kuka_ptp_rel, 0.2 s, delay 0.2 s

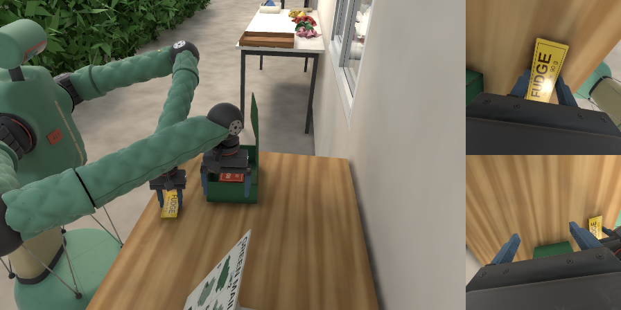R joints 109 55 -97 95 -79 98 -48, 807 -376 183, 0 0 -100, -100 2 0, 99. L joints 108 4 -106 102 105 -73 8, 612 -238 16, 0 0 -100, -100 -8 0, 49. Torso joints 463. Base. Camera 865 -1099 753, -5 85 -53, 100 5 0

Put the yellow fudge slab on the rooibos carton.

R: PTP_REL {A1 0.06, A2 0.01, A3 0.02, A4 0.03, A5 0.03, A6 0.05, A7 0.03}
L: PTP_REL {A1 1.75, A2 0.45, A3 1.40, A4 -0.06, A5 2.00, A6 -1.39, A7 -0.59}
L: GRIP(39.9)
